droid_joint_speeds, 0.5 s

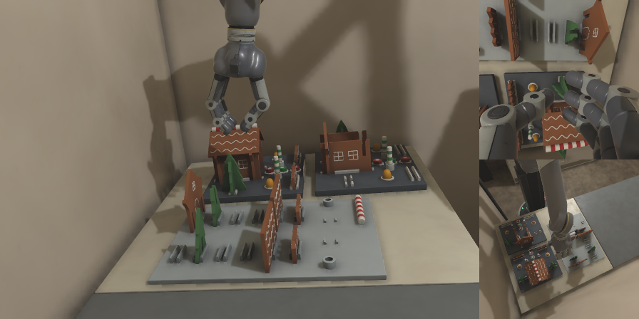R joints 16 44 2 80 -14 54 -22, 735 -169 205, 18 -2 -98, 98 -12 18, 13, tips 0 -19 175, 30 17 178, 0 17 178, -30 16 178. Torso joints 884. Base. Camera 650 856 446, 9 -95 -30, -99 -5 -13

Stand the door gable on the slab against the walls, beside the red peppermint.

[-0.28, 0.45, -0.06, -0.75, -0.12, 0.33, 0.15, 0.92, 0.000, 0.000, 0.000, 0.000, 0.000, 0.000, 0.000, 0.000, 0.000, 0.000, 0.000, 0.000, 0.000, 0.000, 0.000, 0.000]
